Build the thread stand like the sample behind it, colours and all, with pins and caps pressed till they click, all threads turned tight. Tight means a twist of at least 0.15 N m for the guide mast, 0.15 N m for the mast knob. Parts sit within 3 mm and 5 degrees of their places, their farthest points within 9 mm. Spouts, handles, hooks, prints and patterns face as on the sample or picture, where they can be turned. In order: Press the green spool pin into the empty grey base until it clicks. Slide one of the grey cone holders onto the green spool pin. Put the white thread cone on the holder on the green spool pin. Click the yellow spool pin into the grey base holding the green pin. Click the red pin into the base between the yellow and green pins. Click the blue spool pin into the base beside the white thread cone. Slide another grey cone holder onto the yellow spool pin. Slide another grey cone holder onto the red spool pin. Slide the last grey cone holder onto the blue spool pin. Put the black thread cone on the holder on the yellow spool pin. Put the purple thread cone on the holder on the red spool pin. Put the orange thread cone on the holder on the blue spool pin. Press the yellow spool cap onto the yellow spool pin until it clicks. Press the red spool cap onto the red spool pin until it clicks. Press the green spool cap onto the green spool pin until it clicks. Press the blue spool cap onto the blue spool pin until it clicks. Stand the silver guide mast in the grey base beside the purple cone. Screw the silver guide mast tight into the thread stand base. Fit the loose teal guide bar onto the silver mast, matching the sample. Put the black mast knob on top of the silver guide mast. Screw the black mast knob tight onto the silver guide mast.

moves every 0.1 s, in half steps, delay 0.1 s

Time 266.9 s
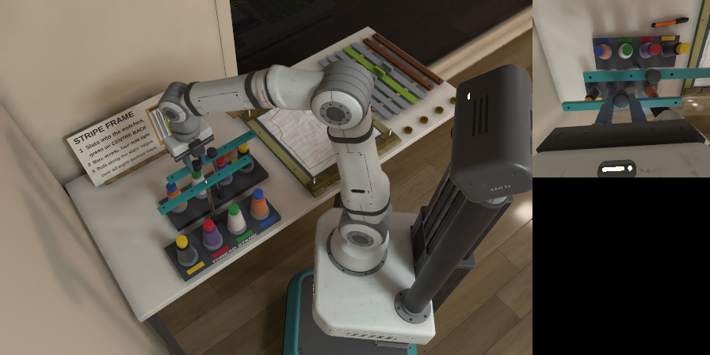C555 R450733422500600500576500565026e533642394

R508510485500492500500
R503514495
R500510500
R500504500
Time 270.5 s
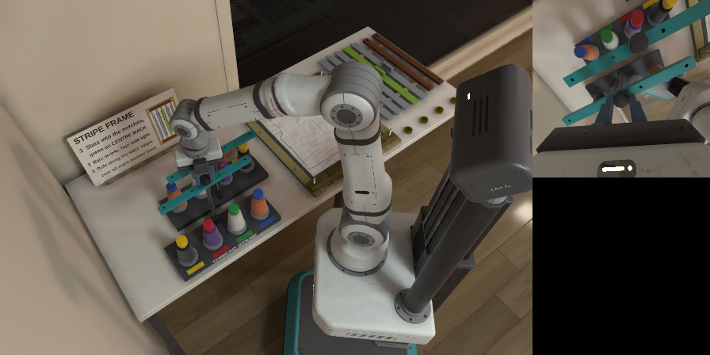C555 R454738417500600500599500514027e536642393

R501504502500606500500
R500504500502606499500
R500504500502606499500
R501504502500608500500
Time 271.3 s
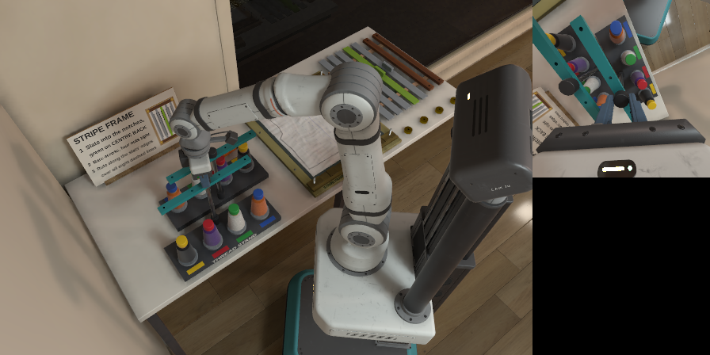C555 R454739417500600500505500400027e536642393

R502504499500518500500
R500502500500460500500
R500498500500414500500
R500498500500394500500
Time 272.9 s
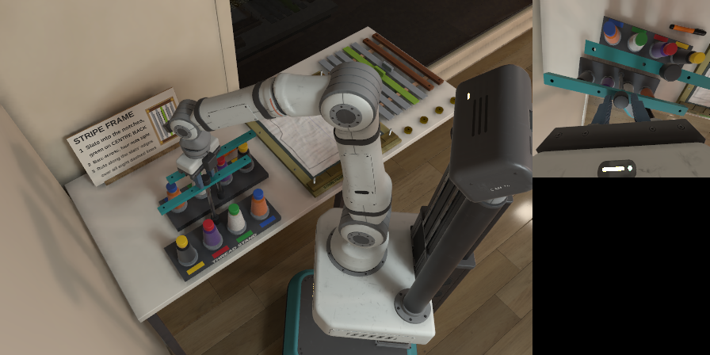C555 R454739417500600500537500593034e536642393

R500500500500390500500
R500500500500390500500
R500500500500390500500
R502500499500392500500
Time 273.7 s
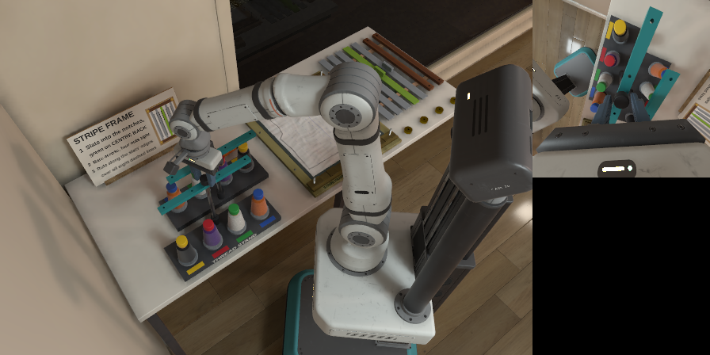C555 R454739417500600500404500529034e535642393

R502498499500390500500
R500500500500390500500
R500500500498390501500
R501500502498390501500
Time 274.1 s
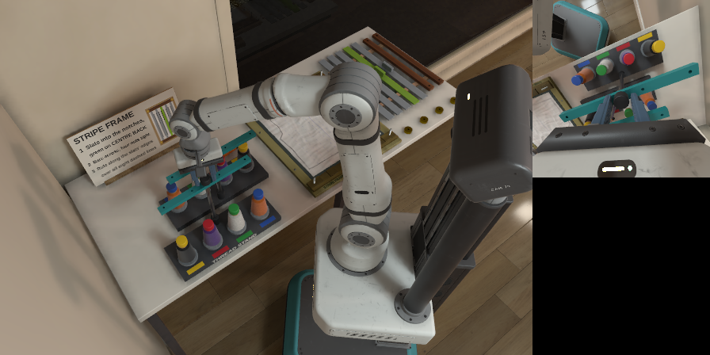C555 R454739417500600500414500449034e535642393

R500498500501398502490
R500500500501436502500
R500500500500484500500
R500500500499542498500
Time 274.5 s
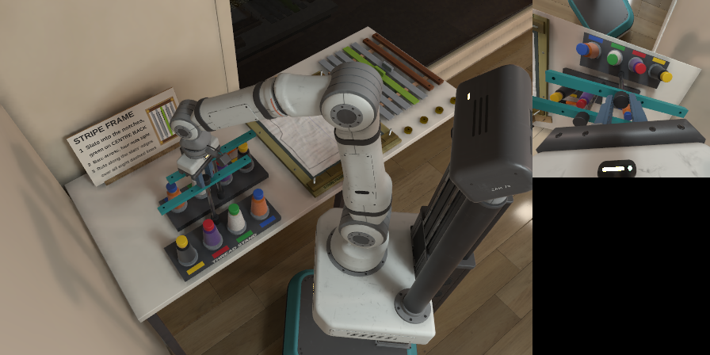C555 R454739417500600500448500415027e536642393

R500500500500586500500
R500500500500606500500
R500500500500610500500
R500500500502610499500
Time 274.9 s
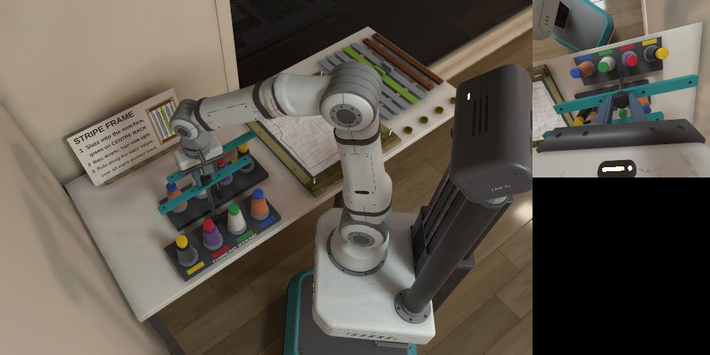C555 R454739417500600500404500472027e536642393

R500500500502610499500
R500500500500610500500
R500500500500610500500
R500500500500610500500
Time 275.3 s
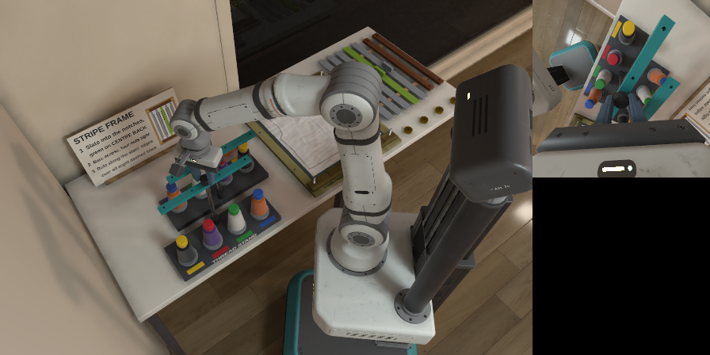C555 R454739417500600500414500552027e536642393

R500500500500610500500
R500500500500610500500
R500500500500610500500
R502500499500610500500
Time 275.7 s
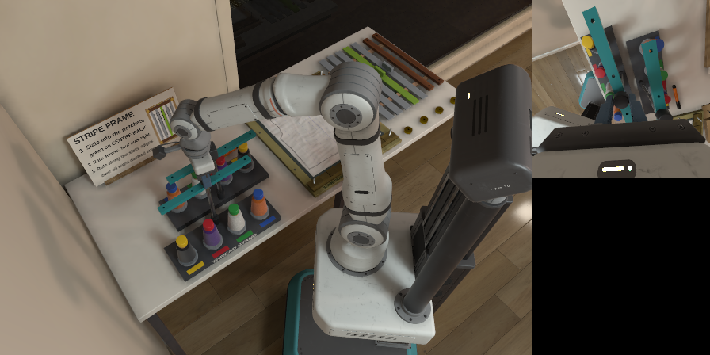C555 R454739417500600500470500596027e536642393

R502500499500610500500
R500500500499608498500
R502500499501608498500
R502500499502610499500
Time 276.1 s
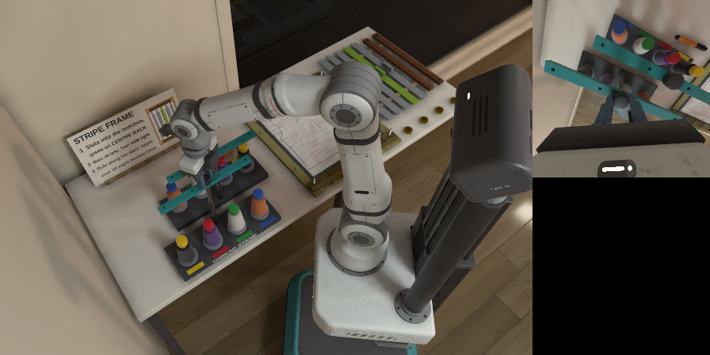C555 R454739417500600500550500587027e535642393

R502500499500610500500
R500500500500610500500
R500500500500610500500
R500500500500610500500
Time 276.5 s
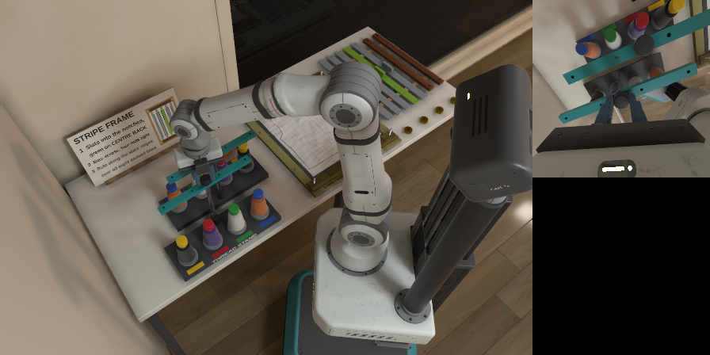C555 R454739417500600500598500522027e535642393

R500500500500610500500
R500500500502610499500
R500500500502610499500
R500500500500610500500
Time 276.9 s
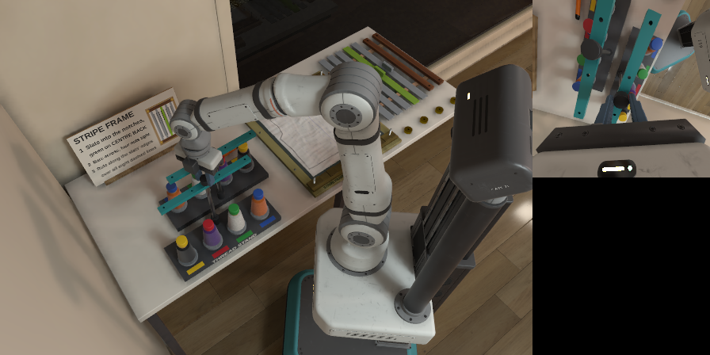C555 R454739417500600500575500434027e535642393

R500500500500610500500
R500500500500610500500
R500500500500602500500
R500500500500564500500
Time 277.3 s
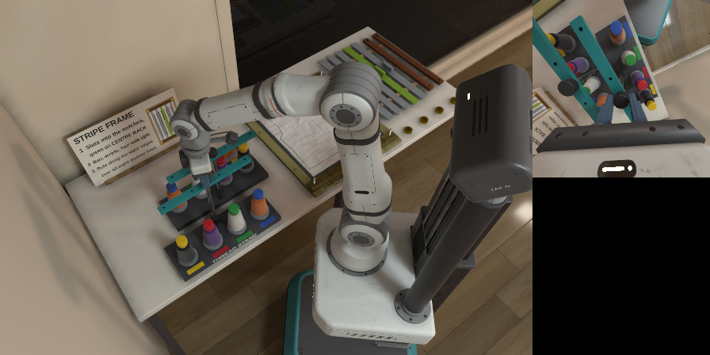C555 R454739417500600500505500400027e535642393

hold
hold
hold
R500500500500500500510
R500500500500494500507
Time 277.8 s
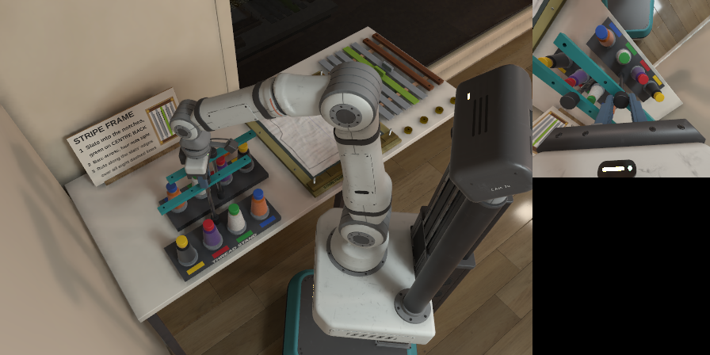C555 R454739417500600500495500400027e535642393

R500500500500456500500
R500500500500414500500
R500500500500394500500
R500500500500390500500
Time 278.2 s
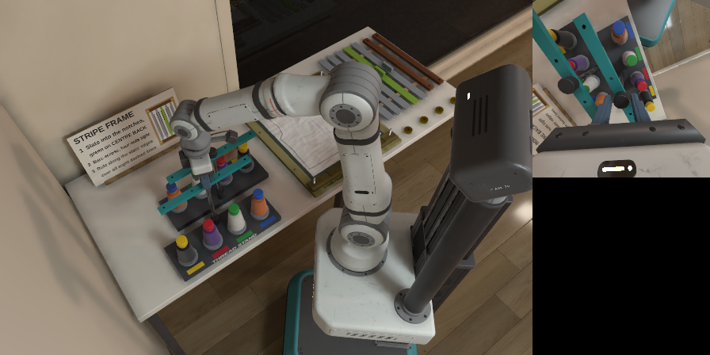C555 R454739417500600500547500411034e535642393

R500500500500390500500
R500500500500390500500
R500500500498392501500
R500498500498392499500
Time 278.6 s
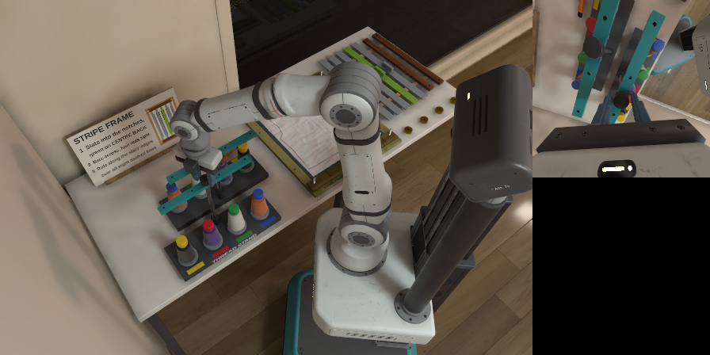C555 R454739417500600500597500474034e535642393

R500498500500390500500
R500500500500390500500
R502500499500390500500
R500500500500390500500
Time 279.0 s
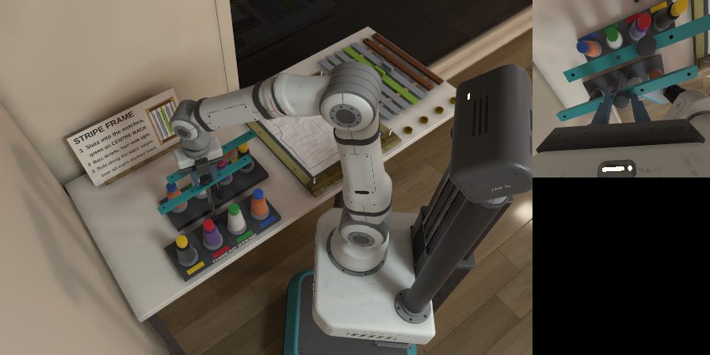C555 R454739417500600500584500554034e535642393

R500500500500390500500
R500500500500390500500
R500500500500390500500
R500500500500392500500
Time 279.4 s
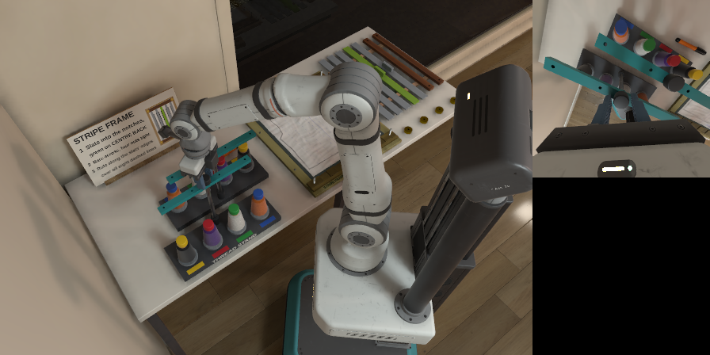C555 R454739417500600500527500596034e535642393

R500500500499392498500
R500500500499390498500
R500500500498390501500
R502498499498390501500
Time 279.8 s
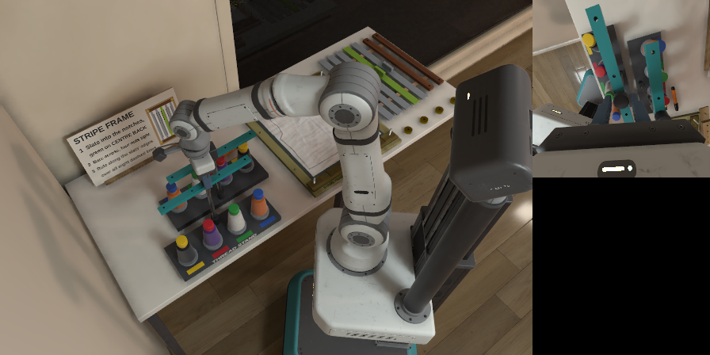C555 R454739417500600500439500579034e535642393

R502498499500390500500
R500500500500390500500
R500500500500390500500
R500500500500390500500
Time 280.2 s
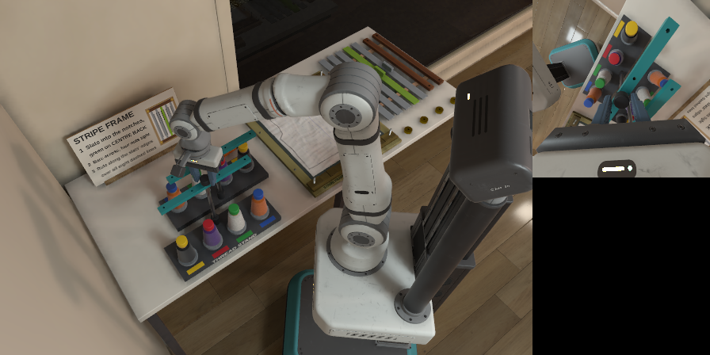C555 R454739417500600500400500508034e535642393

R500500500498390501500
R500500500498392501500
R500500500500392500500
R500500500500398500490
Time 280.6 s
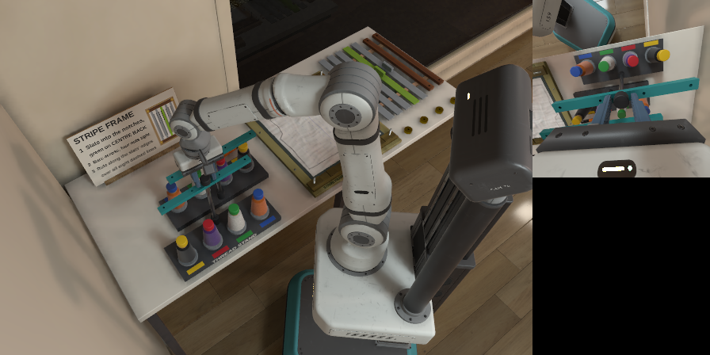C555 R454739417500600500420500441034e535642393

R500500500500434500500
R501498502500482500500
R500498500500542500500
R500500500500588500500
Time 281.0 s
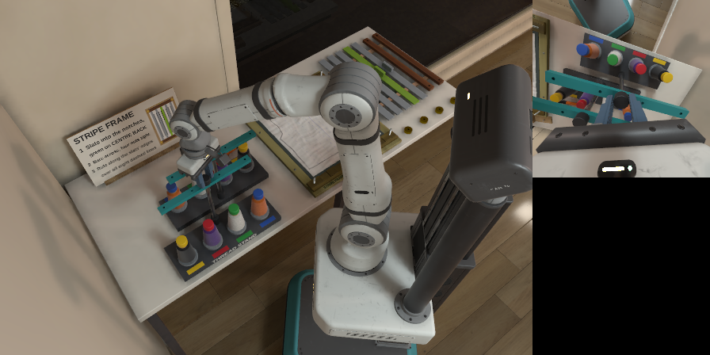C555 R454739417500600500437500422027e535642393

R500500500500606500497
R500498500500610500500
R500498500502610499500
R500500500502610499500
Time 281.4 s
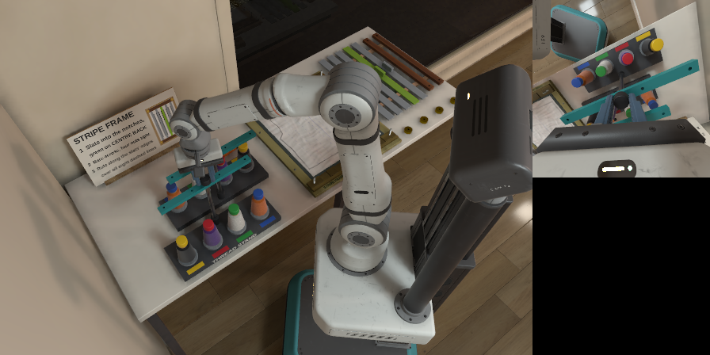C555 R454739417500600500400500492027e535642393

R500500500500610500500
R501500502500610500500
R501500502502610499500
R500498500502610499500
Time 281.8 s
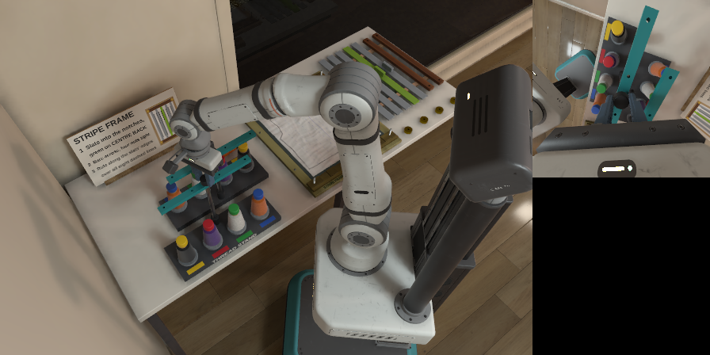C555 R454739417500600500427500568027e535642393

R500498500500610500500
R502500499500610500500
R502500499502608499500
R502500499502608499500
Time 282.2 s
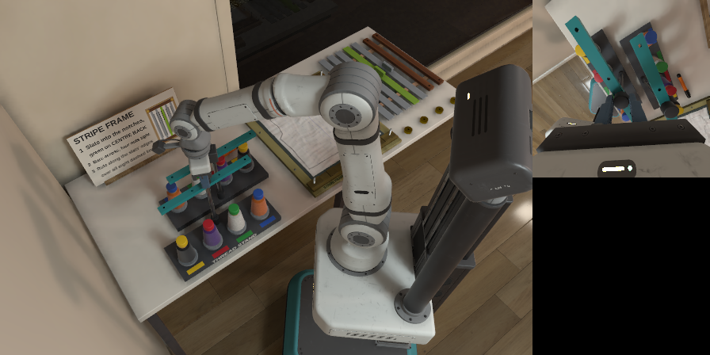C555 R454739417500600500501500600027e535642393

R502498499500610500500
R502498499500610500500
R502498499500610500500
R502498499500610500500
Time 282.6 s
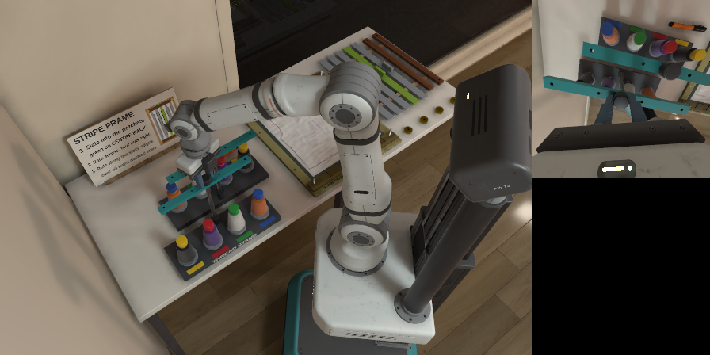C555 R454739417500600500574500567027e535642393

R502500499500610500500
R502500499500610500500
R500498500499610498500
R500498500499610498500
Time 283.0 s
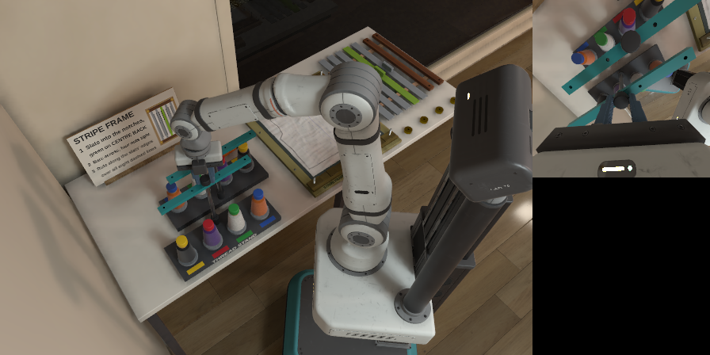C555 R454739417500600500600500491027e535642393

R500500500502610499500
R500500500502610499500
R500500500500610500500
R500500500500610500500
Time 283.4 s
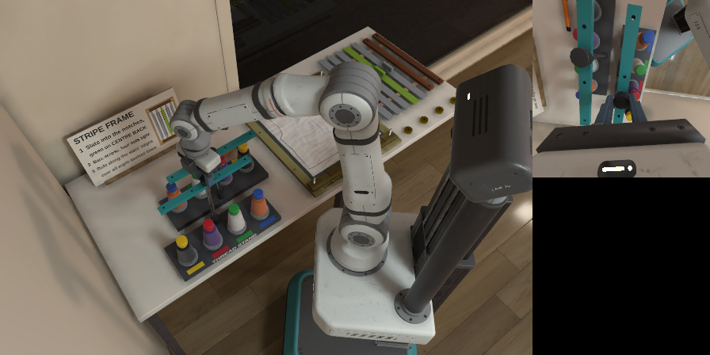C555 R454740417500600500560500420027e535642393

R499500498502610499500
R500500500502602499500
R500500500500564500500
hold
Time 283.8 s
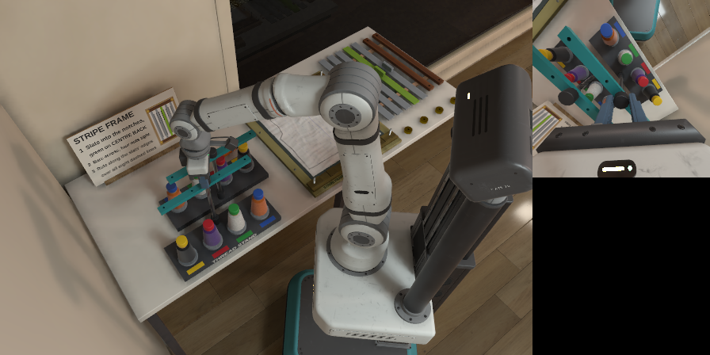C555 R454740417500600500496500400027e535642393

hold
hold
R500498500500500500507
R500498500500494500500
R500498500500456500500
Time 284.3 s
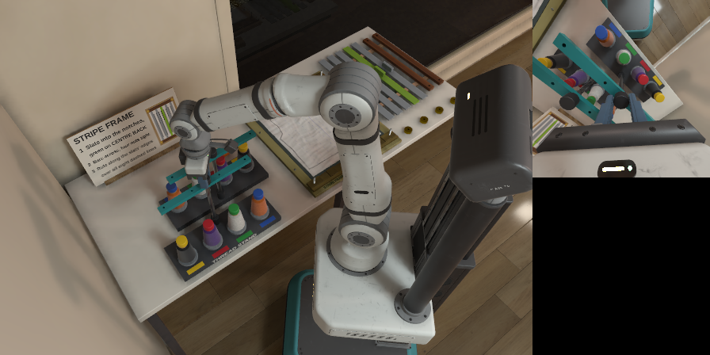C555 R454739417500600500497500400034e535642393

R500500500500414500500
R500500500500394500500
R500500500498390501500
R500500500498390501500
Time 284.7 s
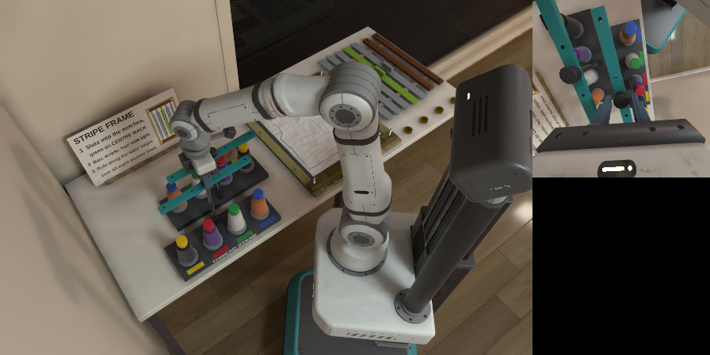C555 R454739417500600500555500417034e535642393

R500500500500392500500
R500500500500390500500
R500500500500390500500
R500500500498390501500
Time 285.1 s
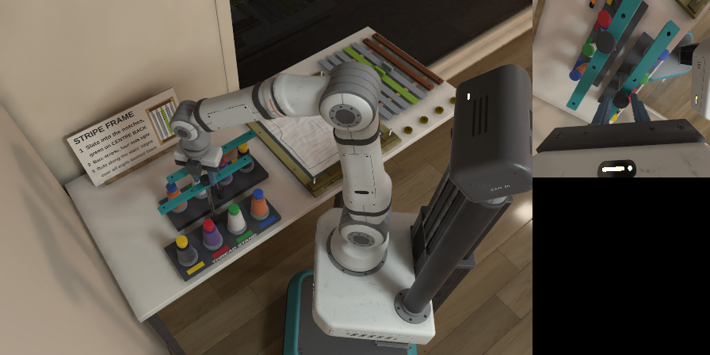C555 R454739417500600500600500495034e535642393

R500500500498390501500
R500500500500390500500
R502500499500392500500
R502498499500392500500
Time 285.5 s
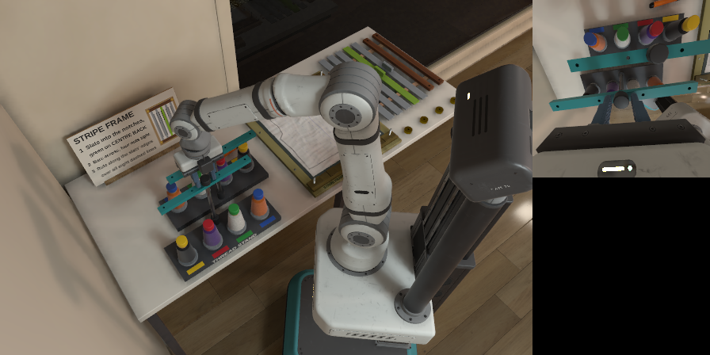C555 R454740417500600500571500570034e535642393

R500498500500390500500
R500500500500390500500
R500500500500390500500
R500500500500390500500
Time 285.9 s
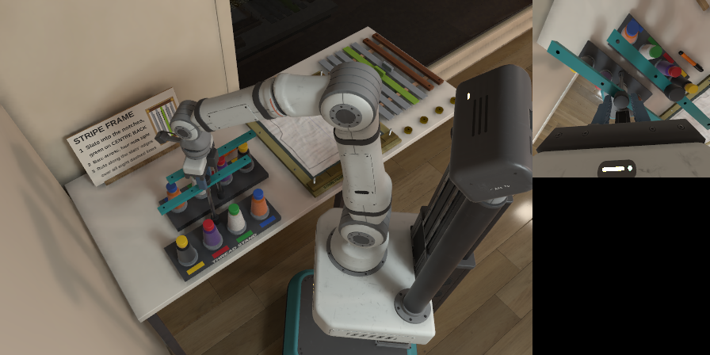C555 R454739417500600500507500600034e535642393

R500500500500390500500
R500500500500390500500
R500500500500390500500
R500500500500392500500
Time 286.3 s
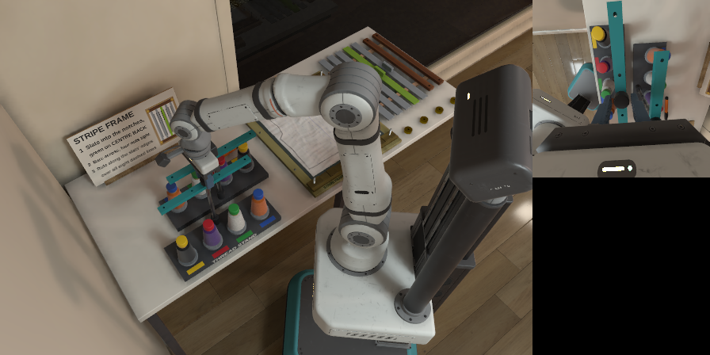C555 R454739417500600500424500565034e535642393

R500500500500392500500
R500498500500390500500
R500498500500390500500
R500500500500390500500
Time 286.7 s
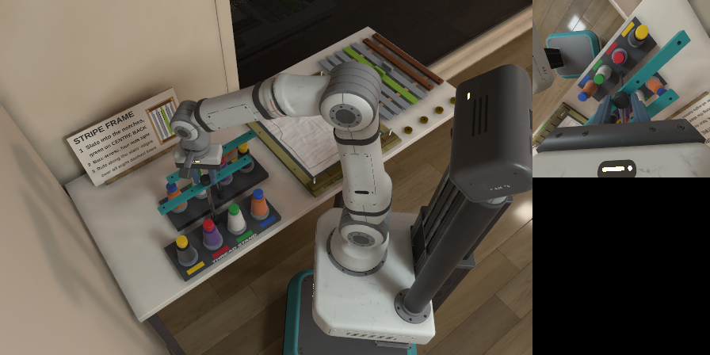C555 R454739417500600500400500498034e535642393

R500500500500390500500
R500500500500390500500
R500500500498398501487
R500500500498436501500
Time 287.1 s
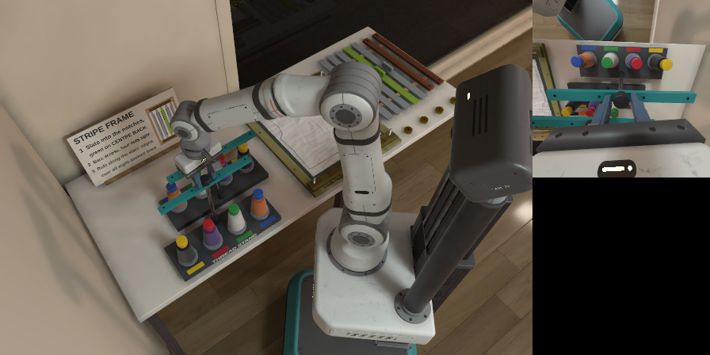C555 R454739417500600500433500425034e535642393

R501500502500484500500
R500500500502540499500
R500500500502584499500
R500500500500604500494
